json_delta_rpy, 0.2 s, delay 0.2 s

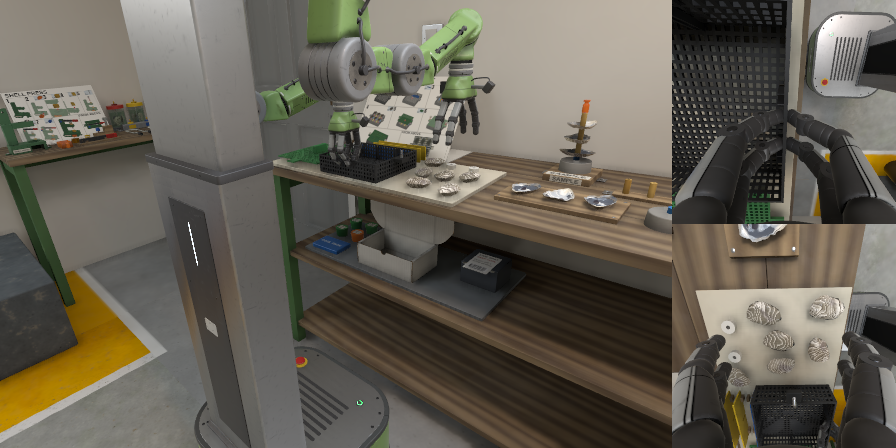R 518 -178 949, 0 0 -100, -100 0 0, 126, tips 18 -74 147, 18 74 147, -18 74 147, -18 -74 147. L 399 120 863, 0 0 -100, -100 1 0, 0, tips 18 8 146, 18 -6 146, -18 -6 146, -18 8 146. Base. Camera -483 -705 1180, 65 65 -40, 69 -72 -6

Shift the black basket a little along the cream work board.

{"left": {"position": {"x": -9.1, "y": 0.0, "z": 0.0}}}
